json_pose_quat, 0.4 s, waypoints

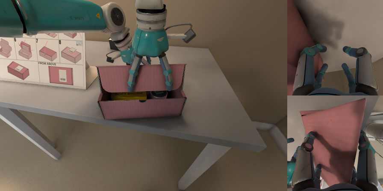R 451 -30 920, 11 0 -99, -70 71 -8, 125, tips 0 -67 125, 72 0 124, 0 71 124, -67 0 126. L 593 -19 855, 18 -45 -87, 75 64 -18, 59, tips 0 35 123, 36 0 122, 0 -38 124, -35 0 123. Base. Head -2 42. Camera 160 -3 1099, 75 -3 -66, -4 -100 0
{"right": {"position": [0.451, -0.030, 0.920], "rotation": [0.049, -0.378, 0.924, -0.021], "gripper": 0.125, "thumb": [0.000, -0.067, 0.125], "index": [0.072, 0.000, 0.124], "middle": [0.000, 0.071, 0.124], "ring": [-0.067, 0.000, 0.126]}, "left": {"position": [0.593, -0.019, 0.855], "rotation": [0.180, 0.386, 0.887, -0.177], "gripper": 0.059, "thumb": [0.000, 0.035, 0.123], "index": [0.036, 0.000, 0.122], "middle": [0.000, -0.038, 0.124], "ring": [-0.035, 0.000, 0.123]}, "base": [0.000, 0.000, 0.000], "head": [-0.040, 0.725]}

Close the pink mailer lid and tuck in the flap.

{"right": {"position": [0.445, -0.030, 0.908], "rotation": [0.066, -0.375, 0.924, -0.026], "gripper": 0.112, "thumb": [0.000, -0.068, 0.125], "index": [0.073, 0.000, 0.123], "middle": [0.000, 0.067, 0.126], "ring": [-0.069, 0.000, 0.124]}, "left": {"position": [0.593, -0.021, 0.854], "rotation": [0.180, 0.385, 0.888, -0.175], "gripper": 0.057, "index": [0.036, 0.000, 0.123], "middle": [0.000, -0.036, 0.123]}}
